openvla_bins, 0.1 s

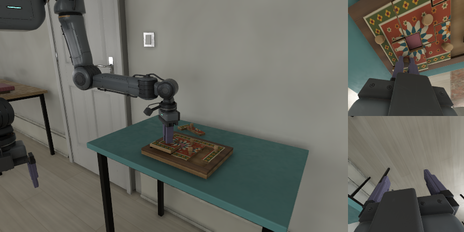R -427 193 578, 0 95 31, -77 20 -61, 94. L -24 94 898, -1 95 32, 38 30 -87, 16. Base. Camera 434, 0 -95 -32

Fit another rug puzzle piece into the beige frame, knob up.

128 128 128 128 128 128 255 128 129 128 128 128 128 1 128 128 128
